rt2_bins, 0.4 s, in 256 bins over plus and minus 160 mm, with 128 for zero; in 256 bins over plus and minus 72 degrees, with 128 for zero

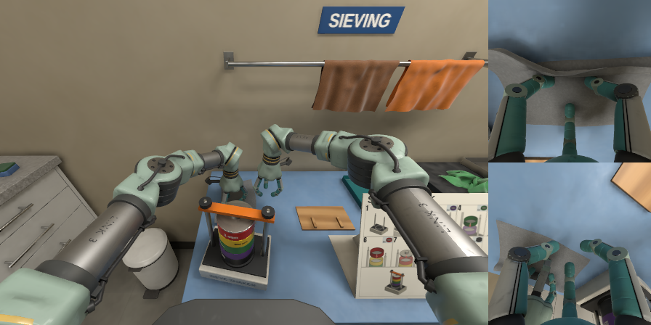R 622 -90 889, 0 3 -100, -100 1 0, 39, tips 0 -27 147, 24 13 147, -24 14 146. L 636 53 816, 0 1 -100, 84 54 1, 55, tips 0 35 147, 30 -17 147, -31 -18 146. Base. Head 0 36. Camera 115 0 1402, 81 0 -59, 0 -100 0

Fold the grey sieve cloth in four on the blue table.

0 128 128 128 128 128 128 186 128 128 128 128 128 128 128 128 128 128 133 127 128 128 128 122 128 133 128 131 126 128 121 124 127 128 128 128 128 128
